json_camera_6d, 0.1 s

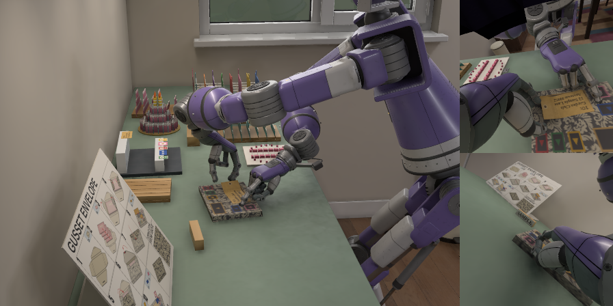R 75 144 1601, -32 94 14, -79 -19 -59, 0, tips 33 78 94, 29 110 121, 5 40 64, -10 38 59. L -18 69 1655, -1 100 7, -84 3 -53, 40, tips 15 -20 124, 24 -74 125, 6 -74 125, -10 -40 66. Base. Camera 730, -1 -93 -37
{"right": {"position": [0.075, 0.144, 1.601], "rotation": [0.522, 0.301, -0.798, -0.789, -0.185, -0.586], "gripper": 0.000, "thumb": [0.033, 0.078, 0.094], "index": [0.029, 0.110, 0.121], "middle": [0.005, 0.040, 0.064], "ring": [-0.010, 0.038, 0.059]}, "left": {"position": [-0.018, 0.069, 1.655], "rotation": [0.535, 0.059, -0.843, -0.845, 0.031, -0.534], "gripper": 0.040, "thumb": [0.015, -0.020, 0.124], "index": [0.024, -0.074, 0.125], "middle": [0.006, -0.074, 0.125], "ring": [-0.010, -0.040, 0.066]}, "base": [0.000, 0.000, 0.000]}

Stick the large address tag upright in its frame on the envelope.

{"right": {"position": [0.076, 0.156, 1.613], "rotation": [0.509, 0.318, -0.800, -0.813, -0.130, -0.568], "gripper": 0.000, "thumb": [0.033, 0.078, 0.095], "index": [0.023, 0.080, 0.126], "middle": [0.005, 0.040, 0.064], "ring": [-0.010, 0.038, 0.059]}, "left": {"position": [-0.018, 0.073, 1.650], "rotation": [0.651, -0.015, -0.759, -0.756, 0.078, -0.650], "gripper": 0.040, "thumb": [0.015, -0.020, 0.124], "index": [0.025, -0.075, 0.125], "middle": [0.007, -0.075, 0.126], "ring": [-0.010, -0.041, 0.066]}, "base": [0.000, 0.000, 0.000]}
